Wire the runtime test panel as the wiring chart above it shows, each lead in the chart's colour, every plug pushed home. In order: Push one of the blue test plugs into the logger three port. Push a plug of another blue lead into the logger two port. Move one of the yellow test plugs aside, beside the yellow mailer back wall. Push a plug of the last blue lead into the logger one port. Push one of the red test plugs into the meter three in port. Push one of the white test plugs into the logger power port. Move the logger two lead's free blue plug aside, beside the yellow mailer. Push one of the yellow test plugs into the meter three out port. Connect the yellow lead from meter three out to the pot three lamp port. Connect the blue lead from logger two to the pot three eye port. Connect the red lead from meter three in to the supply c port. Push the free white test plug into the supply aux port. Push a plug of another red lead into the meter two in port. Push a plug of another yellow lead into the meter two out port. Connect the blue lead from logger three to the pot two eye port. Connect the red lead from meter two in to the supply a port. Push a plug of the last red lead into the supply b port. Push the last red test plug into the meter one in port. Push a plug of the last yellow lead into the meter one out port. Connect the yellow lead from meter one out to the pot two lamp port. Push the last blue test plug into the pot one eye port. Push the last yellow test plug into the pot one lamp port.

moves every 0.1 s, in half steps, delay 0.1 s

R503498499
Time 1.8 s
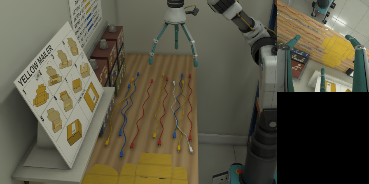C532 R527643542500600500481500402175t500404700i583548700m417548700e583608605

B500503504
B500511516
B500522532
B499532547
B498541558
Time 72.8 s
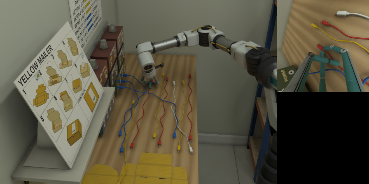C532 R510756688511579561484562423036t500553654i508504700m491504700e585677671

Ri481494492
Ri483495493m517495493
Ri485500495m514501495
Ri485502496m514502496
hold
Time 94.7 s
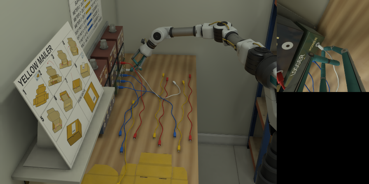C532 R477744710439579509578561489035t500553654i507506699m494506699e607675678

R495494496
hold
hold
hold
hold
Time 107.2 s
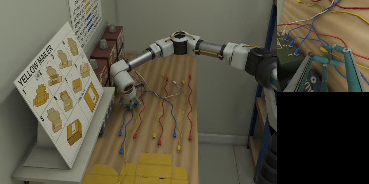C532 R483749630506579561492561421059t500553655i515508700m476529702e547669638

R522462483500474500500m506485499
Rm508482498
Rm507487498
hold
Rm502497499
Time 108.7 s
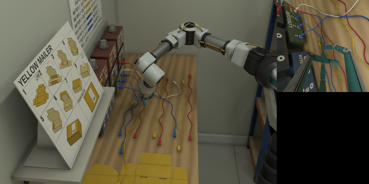C532 R492739618471579554539562431046t500553655i515508700m484509699e560664653

R532482461500452500500
R531482460500452500500e536494529
R527482459503452499500
R526484456503452499500
R522488455501452498500
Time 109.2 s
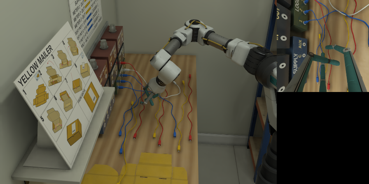C532 R497736609454578542560562450046t500553655i515508700m485509699e566663658

R517488455500452500500
R513488456500452500500
R509490454500452500500
R505492455500452500500
R503496454500452500500
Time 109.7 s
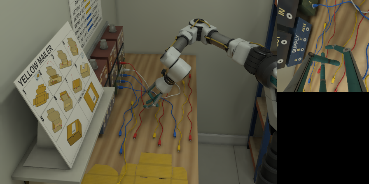C532 R498734599443579524574562474046t500553655i515508700m485509699e572664663

R500496455500452500500
R499498454501452498500
R499498454500452500500
R497498454500450500500
R499498454500450500500
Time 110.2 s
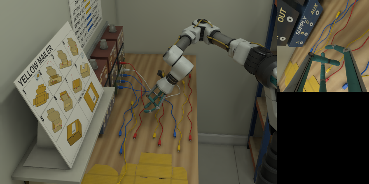C532 R498735588439579503579561502046t500553655i515508700m485509699e577666666

R499498454500450500500
R499500454500452500500
R499500454499452502500
R499500454499452502500
R499500454499452502500
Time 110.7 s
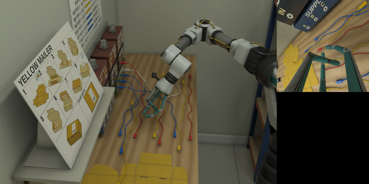C532 R497735577441579482573561529046t500553655i515508700m485509699e580668668

R499500454500452500500
R499502454502450501500
R494504455502450501500
R489506457499450502500e488500493
R479508462499452502500
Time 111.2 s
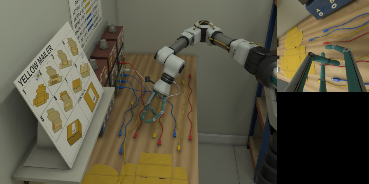C532 R496736565452579462556561556046t500553655i515508700m485509699e579669667

R467508468499452502500
R459510478499452502500
R453512488499450502500
R449510497499450502500
R449510504499450502500
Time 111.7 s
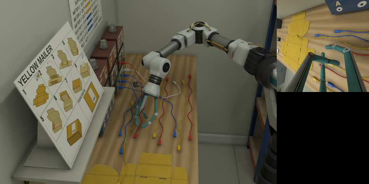C532 R488739561467579449536561571046t500553655i515508700m485509699e572670664

R448510506499452502500
R450510506499452502500
R448510506499456502500
R448510506499462502500
R458508503499472502500
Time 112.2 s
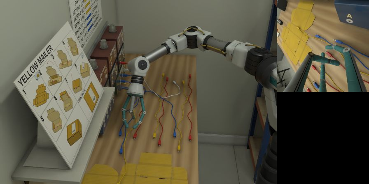C532 R478742562485579440511561578046t500553655i515508700m485509699e562673656

R473504502
R489500500499492502500
hold
hold
hold
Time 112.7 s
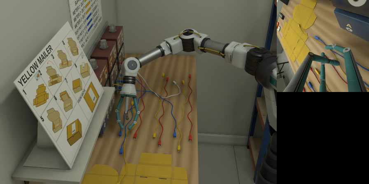C532 R475743563489579439504562579046t500553655i515508700m485509699e559674653

R496506466501504498500e483496483
R491516436501508496500
R484524410500512496500
R481526405500512496500
R483526405500512496500
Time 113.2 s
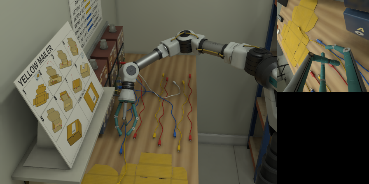C532 R472746551488579440510561578046t500553655i515508700m485509699e553674646

R486526409500512496500
R491532430500510496500
R495536457
R498530482
R501518492
